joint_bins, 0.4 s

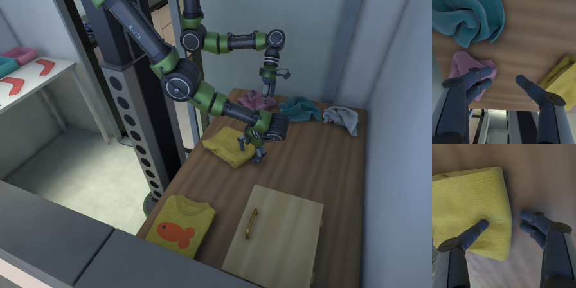R joints -21 21 45 30 -109 35, 408 -20 25, -20 6 -98, 94 -27 -21, 54, tips 0 -36 145, 12 35 147, -12 35 146. L joints 18 -11 106 40 -102 83, 380 244 127, 0 0 -100, 9 -100 0, 40, tips 0 29 146, 12 -28 147, -12 -28 147. Torso joints 793. Base. Camera 704 -719 813, -39 61 -69, 87 48 -7

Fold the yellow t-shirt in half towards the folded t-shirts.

128 130 123 130 127 128 86 128 130 128 128 125 128 128 125 128 128 128 128 128 128 128 80 128 128 128 128 128 128 128 128 128 128 128 128 128
